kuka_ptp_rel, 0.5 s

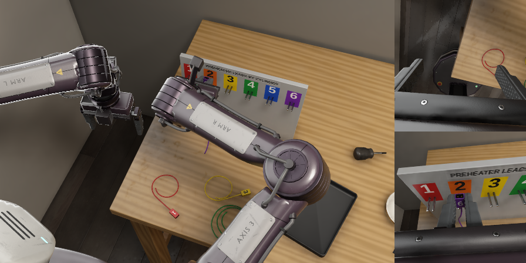R joints -61 146 64 103 -63 -33 165, 658 -172 225, 81 -15 -57, -19 -98 0, 13. L joints 122 11 -112 84 -78 33 160, 511 30 199, 0 0 -100, 0 -100 0, 110. Torso joints 657. Camera -23 -295 1116, 51 12 -85, 16 -99 -4

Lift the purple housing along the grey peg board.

R: PTP_REL {A1 6.69, A2 -9.94, A3 1.71, A4 10.20, A5 -5.50, A6 2.61, A7 0.08}
R: GRIP(0.0)
L: PTP_REL {A1 0.21, A2 -0.20, A3 -0.01, A4 -0.36, A5 -0.22, A6 0.33, A7 -0.25}
SET_torso({t1 -2.5})
